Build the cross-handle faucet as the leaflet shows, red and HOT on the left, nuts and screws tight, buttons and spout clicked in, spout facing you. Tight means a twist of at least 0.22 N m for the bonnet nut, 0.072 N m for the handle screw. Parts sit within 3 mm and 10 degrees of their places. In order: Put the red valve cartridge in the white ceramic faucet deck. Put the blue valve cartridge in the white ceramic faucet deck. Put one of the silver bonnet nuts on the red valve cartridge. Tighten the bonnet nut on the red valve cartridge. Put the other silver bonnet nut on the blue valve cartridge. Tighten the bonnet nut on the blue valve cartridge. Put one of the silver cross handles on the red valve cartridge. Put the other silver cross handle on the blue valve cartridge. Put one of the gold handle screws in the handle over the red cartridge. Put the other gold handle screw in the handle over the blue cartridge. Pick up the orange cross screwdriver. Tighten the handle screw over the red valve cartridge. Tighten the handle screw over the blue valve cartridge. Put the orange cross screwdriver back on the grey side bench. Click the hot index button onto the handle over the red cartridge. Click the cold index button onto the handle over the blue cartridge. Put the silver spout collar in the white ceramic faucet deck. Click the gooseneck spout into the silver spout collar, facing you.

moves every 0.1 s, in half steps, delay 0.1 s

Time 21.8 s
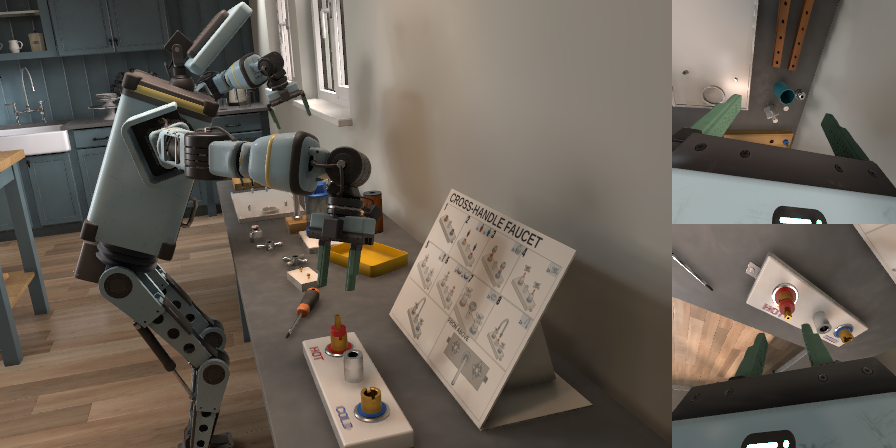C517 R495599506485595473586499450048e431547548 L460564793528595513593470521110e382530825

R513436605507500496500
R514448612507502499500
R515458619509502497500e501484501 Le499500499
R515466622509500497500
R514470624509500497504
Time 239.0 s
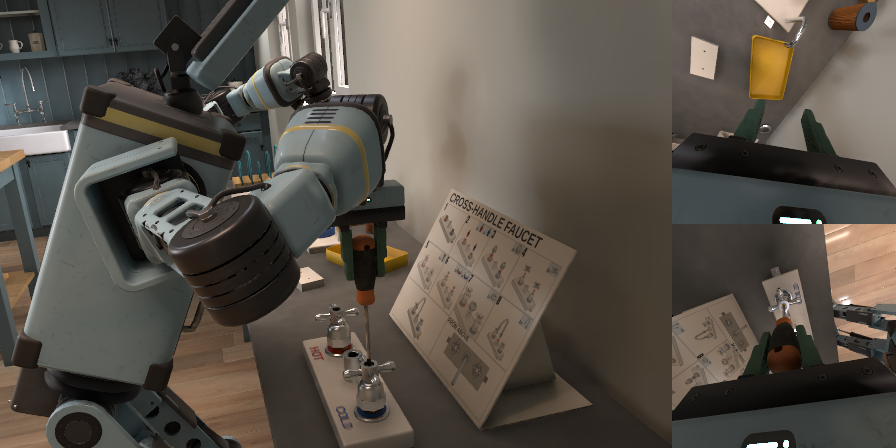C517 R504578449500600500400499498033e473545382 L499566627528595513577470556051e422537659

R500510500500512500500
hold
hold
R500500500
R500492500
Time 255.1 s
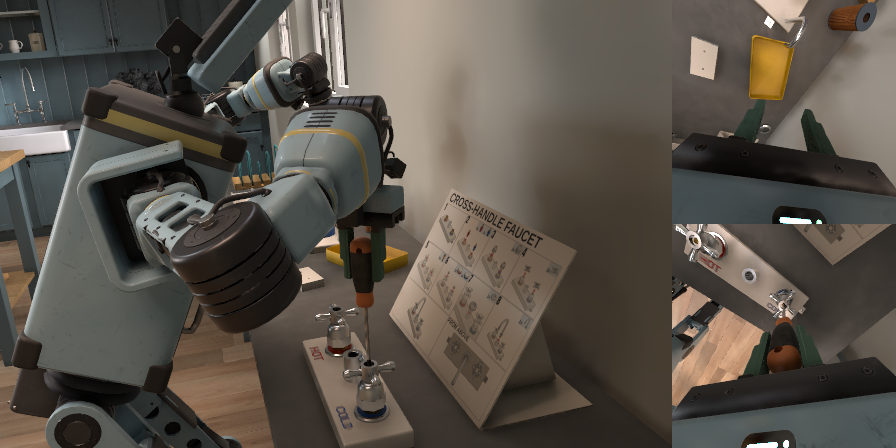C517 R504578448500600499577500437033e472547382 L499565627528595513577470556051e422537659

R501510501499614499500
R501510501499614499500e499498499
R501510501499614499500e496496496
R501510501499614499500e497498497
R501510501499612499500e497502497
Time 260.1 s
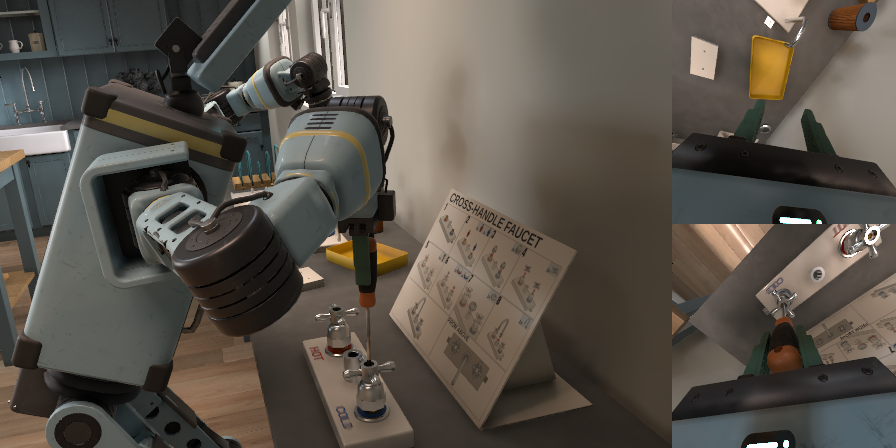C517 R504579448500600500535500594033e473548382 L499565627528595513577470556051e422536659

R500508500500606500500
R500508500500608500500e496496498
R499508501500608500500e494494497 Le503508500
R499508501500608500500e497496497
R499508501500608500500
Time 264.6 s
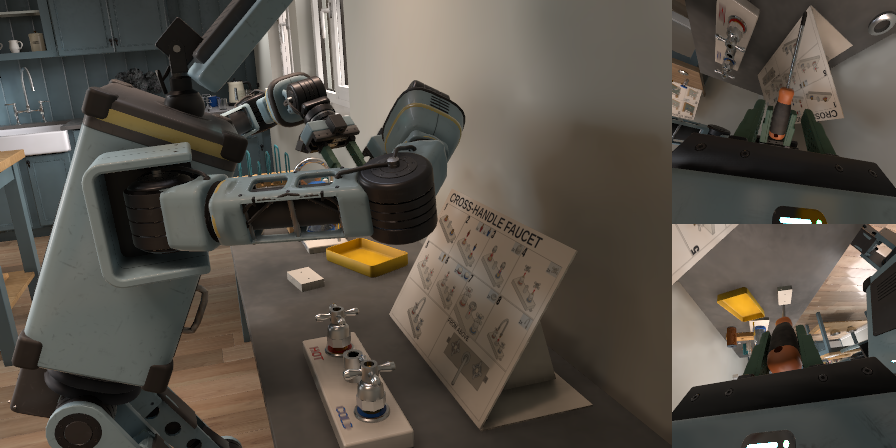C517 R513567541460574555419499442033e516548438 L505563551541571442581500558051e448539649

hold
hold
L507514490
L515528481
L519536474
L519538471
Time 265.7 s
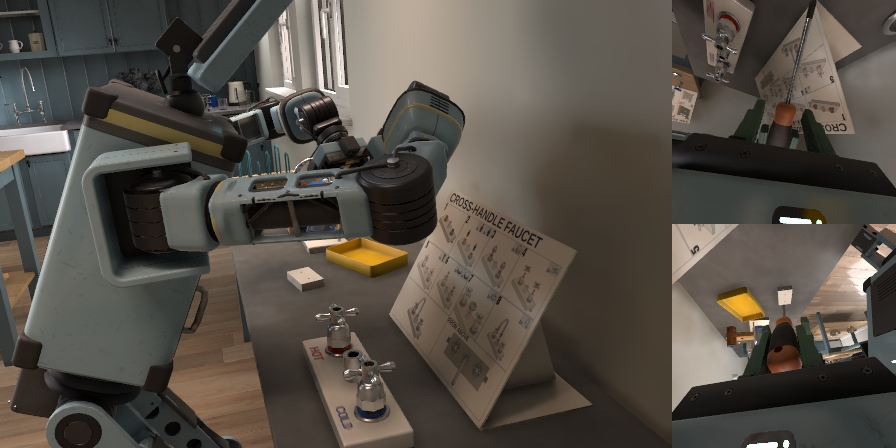C517 R513567540460574555419499442033e516548438 L511574543541571442581500558051e457543644

L500500500500500500460
L500500500500500500460
L500500500500500500460
L500500500500500500469
hold
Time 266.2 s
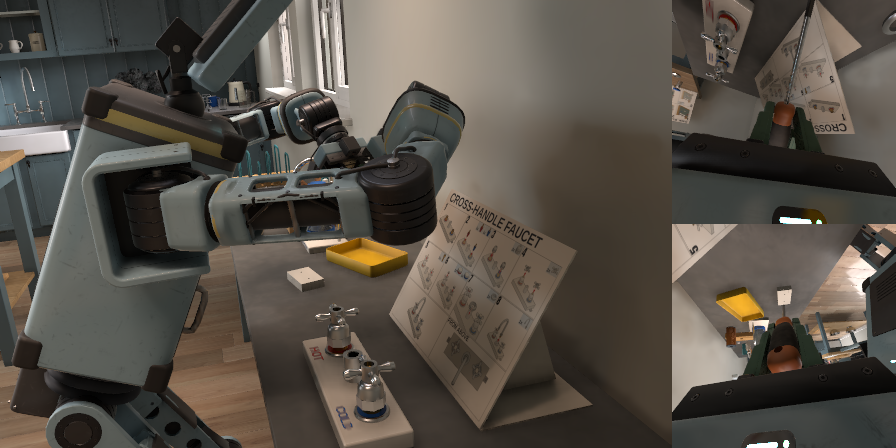C517 R513567540460574554419499442033e516548438 L512574543541571443581500558026e457543644

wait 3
R501500501501500499523
hold
R500500500 L500500500
hold
hold
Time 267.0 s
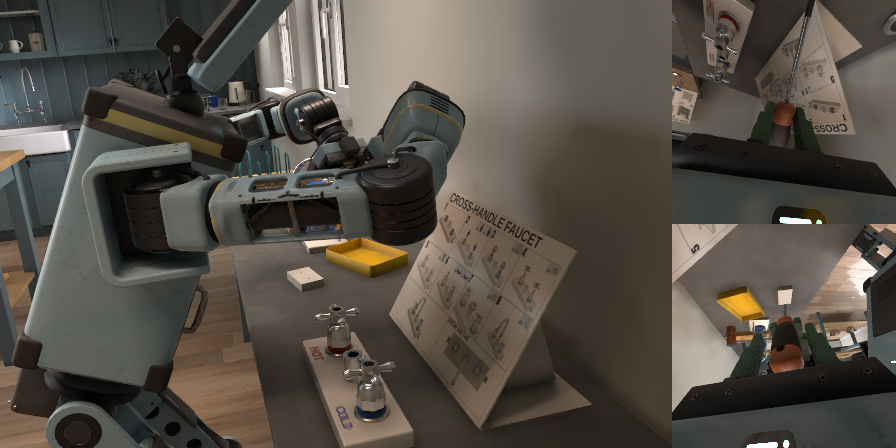C517 R513567541460574555419500442056e516548438 L511574543541571442581500558026e457543644

hold
R509482486
R519464474
R527452464
R527452459499500499500 L500502500500498503500
R524470453495494488500 L494508503500490511500e500490500
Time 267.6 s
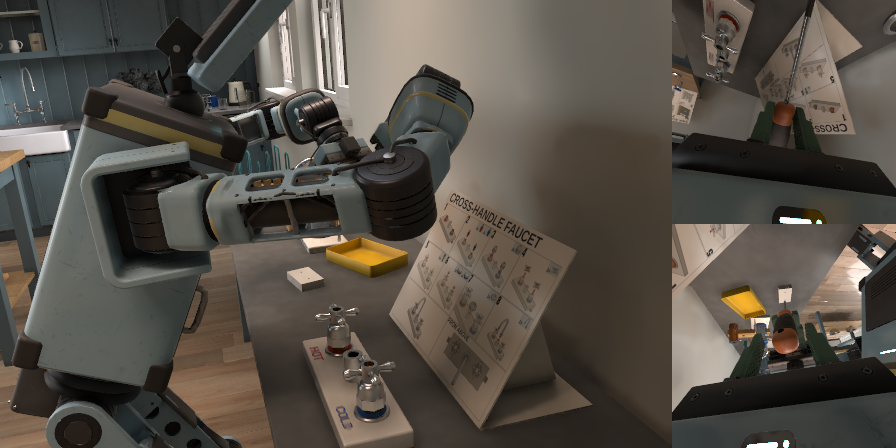C517 R518558533461574555419500442056e515544435 L511574543541571443581501559026e457543643

R519496444492488477500 L487516504496478523500
R521512420489482464500 L476528506494464535500
R529516396485476454500e474478437 L466540507494454544500
R533518382481474453500 L461546508495448545500
R533518380479472454500 L460550510498444545500
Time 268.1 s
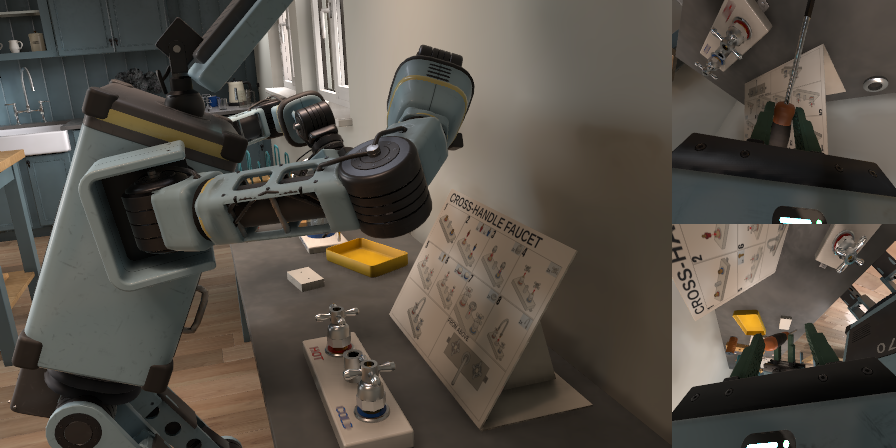C517 R525560509481590540434518427056e509540421 L504583545534581452551527582026e458542642

R531518381478472458500 L460552510500442544500
R531516381476472459500 L457552510498440542500e513500488
R533516380475472461500 L456554511500438538500e513500488
R533514380470472462500 L456554511503438535500e518510484
R533514382469472463500 L457556513504438534500e518514484
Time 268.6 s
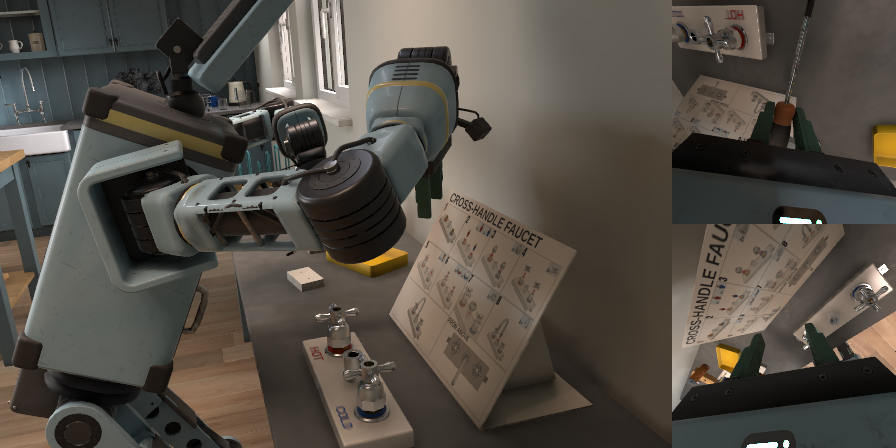C517 R535564476512598517465520409056e498541402 L492598548523592469486535593026e462544639

R530512391469472466500 L457558513506436533500e519514482
R523510416474478475500 L456560511507434531500e522520480
R515506445482486484500 L456560511509434527500e522524480
R508502473490492493500 L457562513512432525500e523528478
L459564511513432523500e524536475
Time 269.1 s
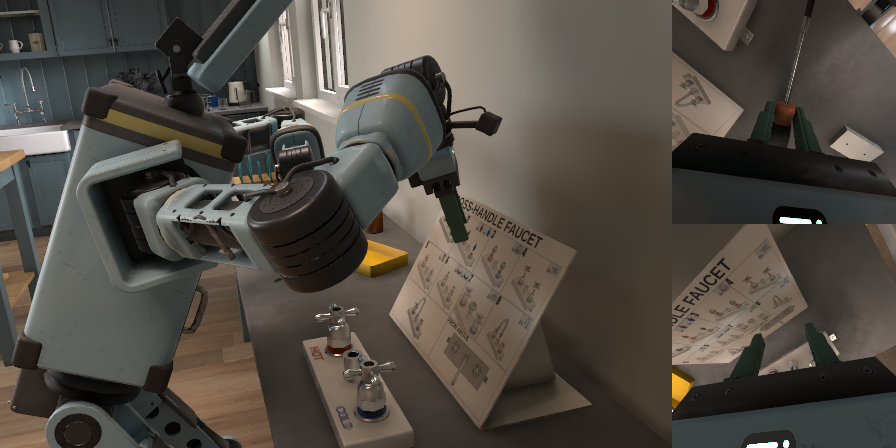C517 R540566457531595501485506401056e489543393 L480615551510599487426516566026e468550634

L461568511513432520500e521544472
R500500500 L467570509515438516500e519546474
L476562506510458510500e511542479
L486546502504480504500
L496524501501492501500
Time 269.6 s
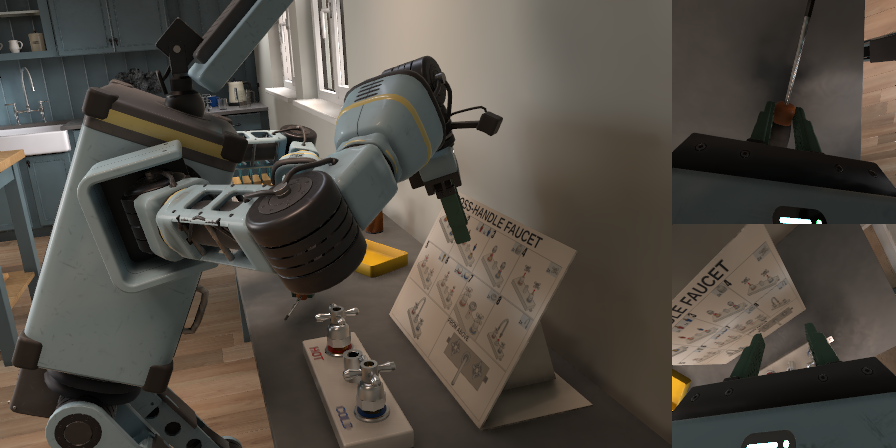C517 R540566456530595501485506401056e489543393 L473632553500600499404500527026e471561628

hold
hold
hold
L500510500
L500520500
L499524499
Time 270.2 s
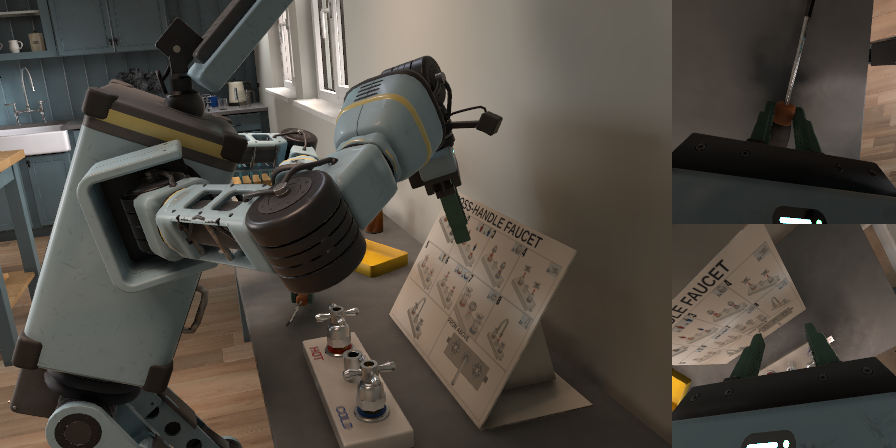C517 R540566456530595501485506401056e489543393 L473634553500600500403500526026e471564628

L500524500
L500524500
L500522500
L500512500
hold
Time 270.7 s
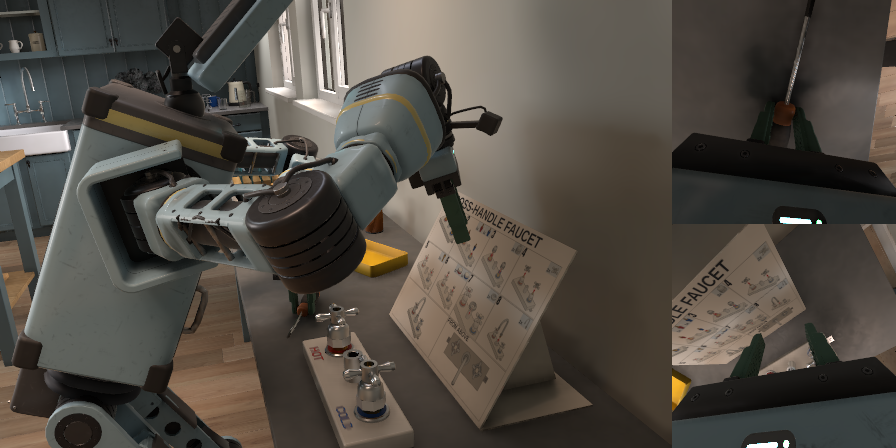C517 R540566457531595501485506401056e489543393 L472640553500600499403500526026e471567628

hold
L500510500500500500522
hold
L500506500
R500498500
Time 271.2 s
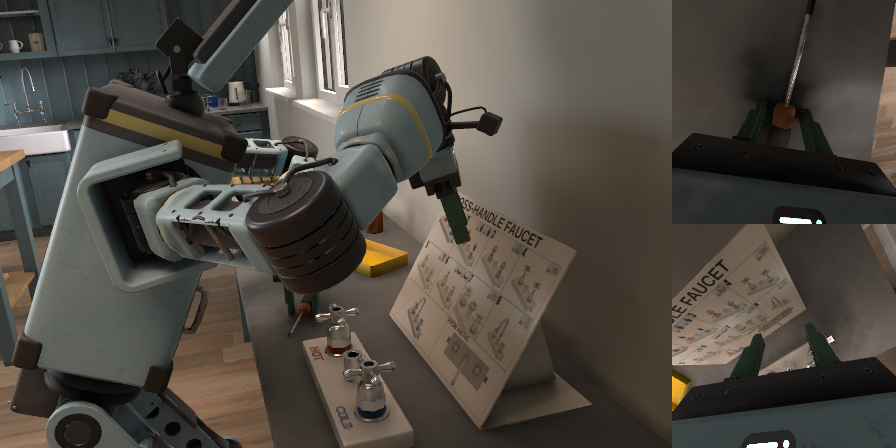C517 R541567457530595501485506401056e489543393 L472641553500600499403500526048e471568628

hold
hold
hold
L500476500e504480499
L500450500e506462503
L500426500e504450504
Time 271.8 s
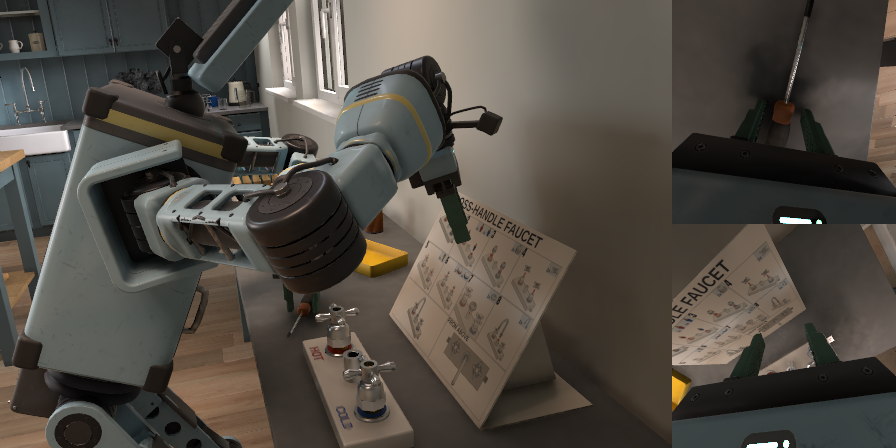C517 R540566457530595501485506401056e489543393 L472635553500600499403500526048e471563628

L500408503
L498390510501504499500
L497382517502510496500
L495380524502516496500e475416520
L493380531503520494500
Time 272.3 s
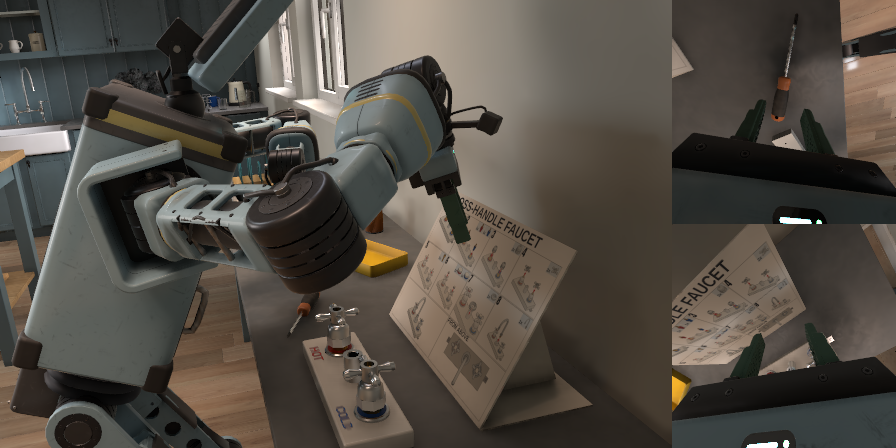C517 R540566457530595501485506401056e489543393 L472605556503600500405503533048e468544633

L491382541505524493500
L490386551506528492500
L486392562506530489500
L485398572508534488500
L483406581510538488500e402476559
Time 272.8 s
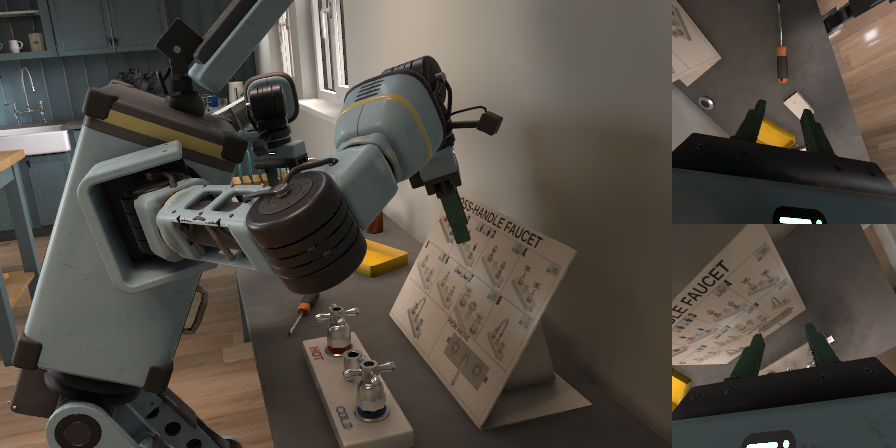C517 R540566456530595501485506401056e489543393 L468575571514599503418510557048e450529645

L480414590510540488500
L478424597513542488500
L476432604515544486500
L475440611516546488500
L473450615519546491500
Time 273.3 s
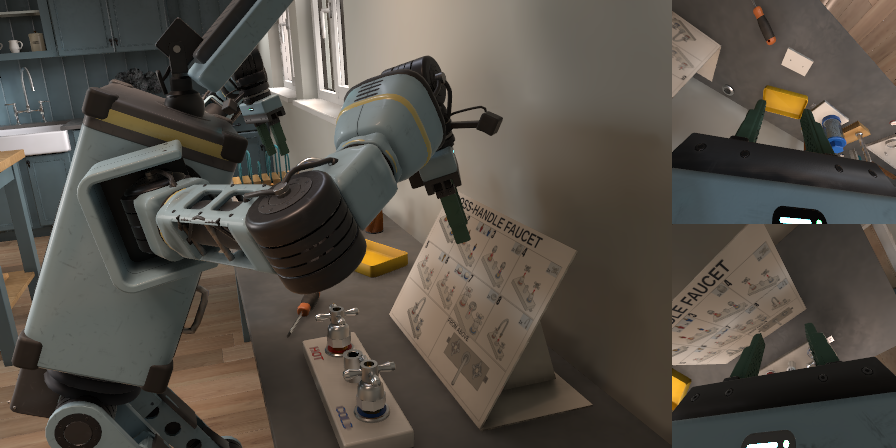C517 R540566457530595501485506401056e489543393 L462554598528596506449510586048e419533659

L473460618520544492500
L471468619519546494500
L469474622519546496500
L468482625521546499500
L468492625521546502500
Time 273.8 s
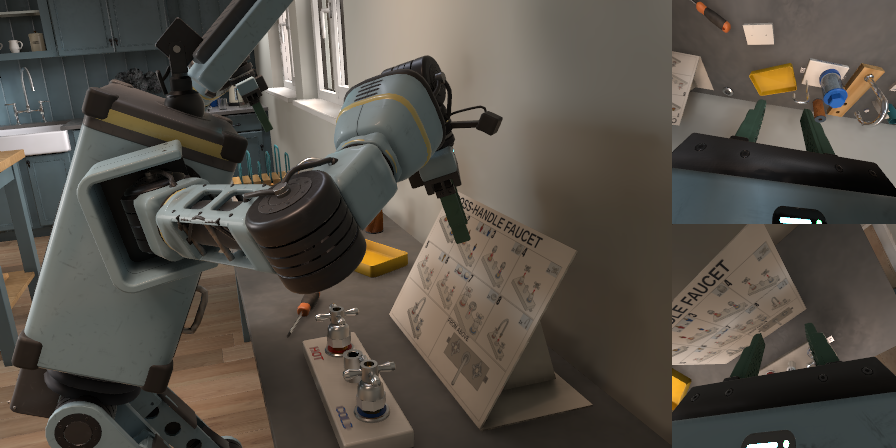C517 R540566457530595501485506401056e489543393 L454546630536593508491495599048e389546660

L468500625520546504500
L467506623518544505500
L467514623517544509500
L467524623517546512500
L466532622515546513500e458490481
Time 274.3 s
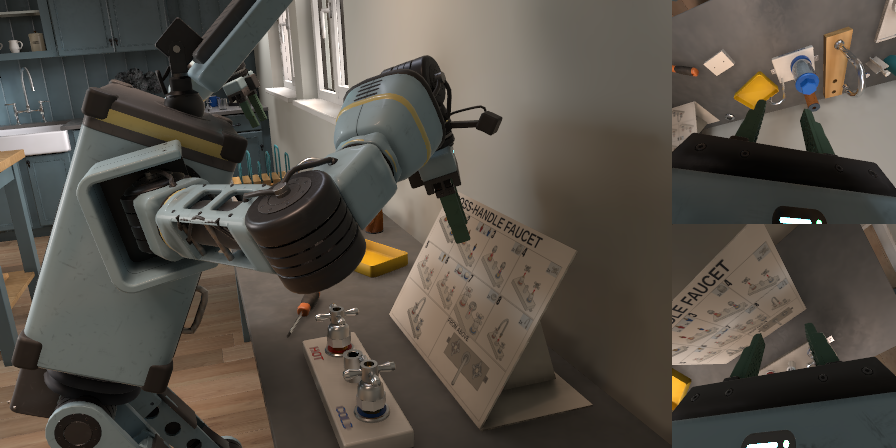C517 R540566456530595501485506401056e489543393 L444548663534594507534481592048e373551655

L464540620514546515500e460468480
L463548616513544517500e471458483
L465558612511544517500e482456487
L466566608509542519500e503460497
L466576602508540520500
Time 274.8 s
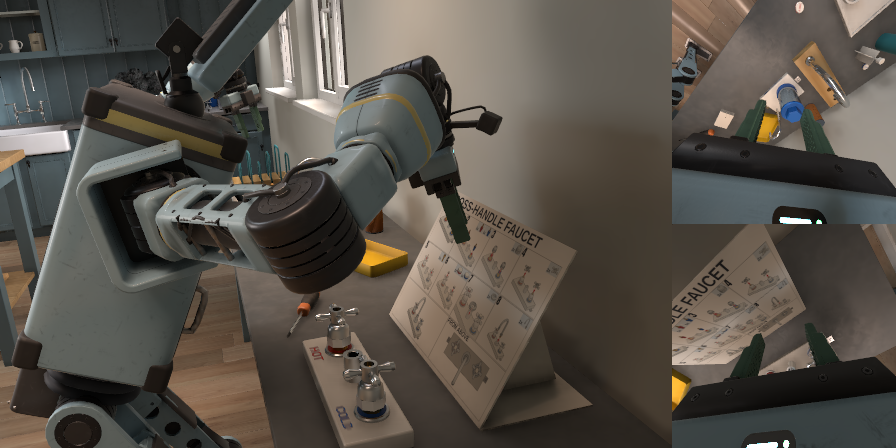C517 R540566456530595501485506401056e489543393 L435561693521598504572482567048e367542652

L468586595506540519500
L473596585502538517500
L476604577502534517500
L476612566502530514500
L480616554501528513500
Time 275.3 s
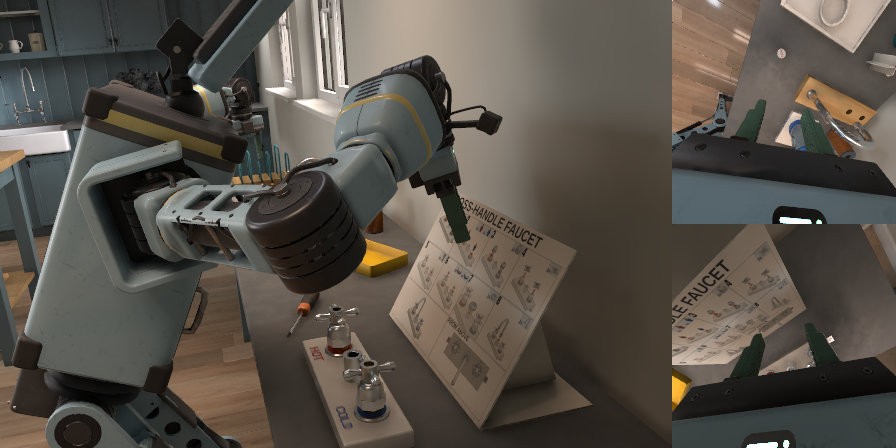C517 R540566457530595501485506401056e489543393 L428587715508600501592493539048e376544656

L483620543501522513500
L487624533501518510500
L489624524
L491618517501504504500
L494592508
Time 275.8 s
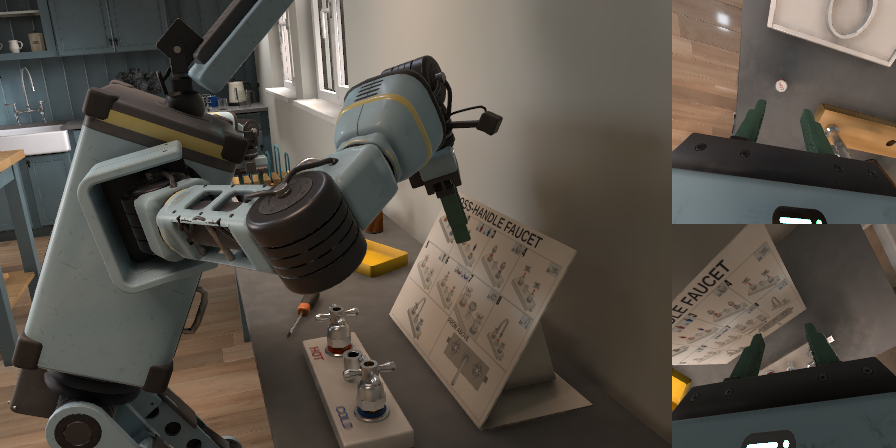C517 R540566457530595501485506401056e489543393 L425619723501600499597500526048e386550660

L497562503
L497530503
hold
hold
hold
L499514493
